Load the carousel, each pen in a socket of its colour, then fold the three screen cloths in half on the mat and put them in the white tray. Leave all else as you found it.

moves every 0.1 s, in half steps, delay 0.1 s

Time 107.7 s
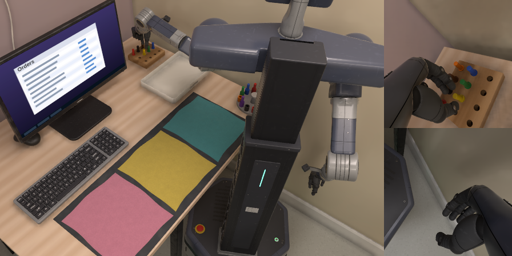C549 R648837457495596471514530594030t515524625i521569625m504569625r488570622l472572609e624722405 L458760611501600500531499405019t515470625i524436625m507436625r490459566l478461559e523722540

L498528502
L502528500
L502526498
L502518498
L502512498
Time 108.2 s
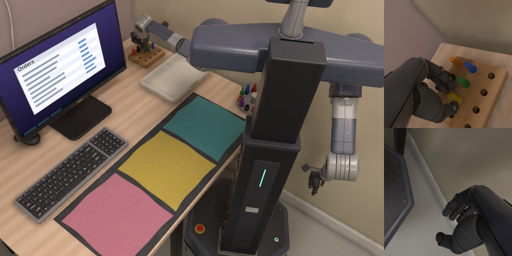C549 R648837457495596471514530594030t515524625i521569625m504569625r488570622l472572609e624722405 L456767612500600500531500405019t515470625i524436625m507436625r490459566l478461559e521724538

hold
hold
L500498498t500494500i500504500m500504500
Li500505500m500505500
Lt500494500i500505500m500505500
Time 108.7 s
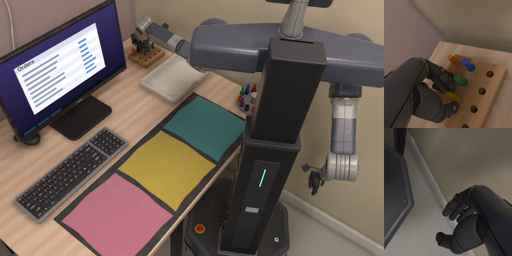C549 R648837457495596471514530594030t515524625i521569625m504569625r488570622l472572609e624722405 L456769612500600500531500405015t515468625i524438626m507438625r490459566l478461559e521724538

Lt500494500i500506500m500505500
Lt500494500i500505500m500505500
Lt500498500i500506500m500503500
Lt500496498i499502499m499502499
Lt500491497i499503499m499504498r500500498l501500499
